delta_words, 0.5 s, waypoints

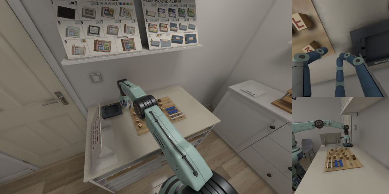R -191 664 648, -6 100 8, -90 -8 44, 23, tips 0 -45 146, 6 2 147, -7 2 147. Base. Camera 722, 0 65 76, 100 0 0

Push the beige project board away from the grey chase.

R right 0 close 20t500509500i497500499m503500499 B499500500
